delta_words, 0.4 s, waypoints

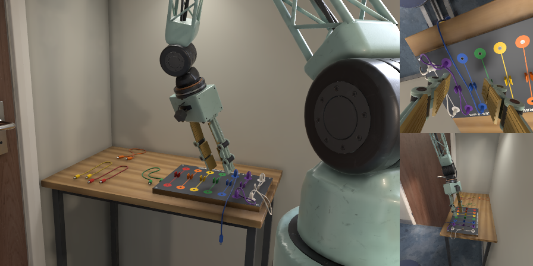R 69 380 1089, 36 92 14, -66 15 73, 64. Base. Camera 1284, 1 25 97, 100 -3 0

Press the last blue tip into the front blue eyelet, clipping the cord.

R left 40 down 38 near 108 tipnear 19 ccw 21 tipleft 2 B500500500
